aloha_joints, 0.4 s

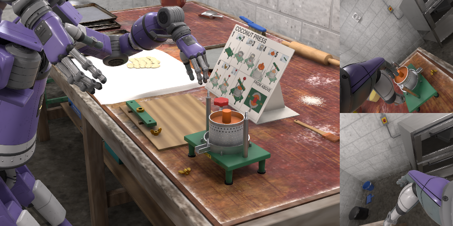R joints 90 131 -29 122 105 -76 114, 303 -459 1324, 72 32 -61, 12 -93 -34, 96, tips 15 -12 123, 21 106 124, 4 106 125, -13 107 122. L joints 62 47 -22 112 76 -77 -25, 509 173 1056, 24 -7 -97, -46 87 -17, 56, tips 15 -11 124, 24 -82 125, 7 -82 126, -10 -41 66. Torso joints 462. Base. Camera 482 -1534 1678, -3 92 -40, 100 3 -3
[1.087, 0.821, -0.376, 1.959, 1.328, -1.343, -0.436, 0.58, 0.015, -0.011, 0.124, 0.024, -0.082, 0.125, 0.007, -0.082, 0.126, -0.010, -0.041, 0.066, 1.565, 2.280, -0.498, 2.136, 1.825, -1.332, 1.984, 1.00, 0.015, -0.012, 0.123, 0.021, 0.106, 0.124, 0.004, 0.106, 0.125, -0.013, 0.107, 0.122, 0.462, 0.000, 0.000, 0.000]

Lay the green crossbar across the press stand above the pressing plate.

[0.568, 1.087, 0.044, 2.192, 1.357, -1.148, -0.151, 0.58, 0.015, -0.011, 0.124, 0.024, -0.082, 0.125, 0.007, -0.082, 0.126, -0.010, -0.041, 0.066, 1.564, 2.281, -0.494, 2.135, 1.826, -1.334, 1.985, 1.00, 0.015, -0.012, 0.123, 0.021, 0.106, 0.124, 0.004, 0.106, 0.125, -0.013, 0.107, 0.122, 0.462, 0.000, 0.000, 0.000]
